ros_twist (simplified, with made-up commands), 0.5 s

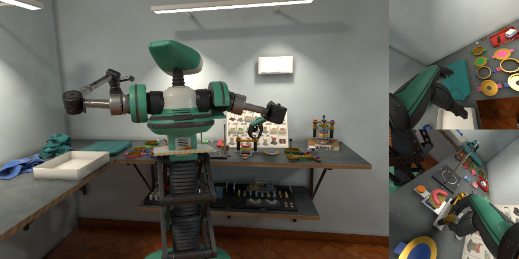R 314 -508 106, 1 0 -100, 28 96 0, 17, tips 14 32 124, 24 64 126, 6 64 125, -9 40 60, -21 40 54. L 398 333 335, -1 1 -100, -100 -1 1, 96, tips 15 12 123, 21 -106 124, 4 -106 125, -13 -107 122, -28 -104 102. Base. Camera -1461 141 523, 97 -14 -19, -15 -99 -3

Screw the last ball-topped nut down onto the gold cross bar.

right_twist: {linear: {x: -0.005, y: 0.003, z: -0.001}, angular: {x: 0.01, y: 0.00, z: -1.94}}
right_gripper: {position: 0.002}
right_thumb: {thumb_x: 0.001, thumb_y: 0.008, thumb_z: -0.003}
right_index: {index_x: 0.000, index_y: -0.004, index_z: -0.001}
right_middle: {middle_x: 0.000, middle_y: -0.004, middle_z: -0.002}
right_ring: {ring_x: -0.001, ring_y: 0.002, ring_z: -0.005}
right_little: {little_x: -0.001, little_y: 0.002, little_z: -0.004}
left_twist: {linear: {x: 0.000, y: 0.000, z: 0.000}, angular: {x: 0.00, y: 0.00, z: 0.00}}
left_gripper: {position: 0.096}
left_thumb: {thumb_x: 0.000, thumb_y: 0.000, thumb_z: 0.000}
left_index: {index_x: 0.000, index_y: 0.000, index_z: 0.000}
left_middle: {middle_x: 0.000, middle_y: 0.000, middle_z: 0.000}
left_ring: {ring_x: 0.000, ring_y: 0.000, ring_z: 0.000}
left_little: {little_x: 0.000, little_y: 0.000, little_z: 0.000}
cmd_vel: {linear: {x: 0.000, y: 0.000}, angular: {z: 0.000}}
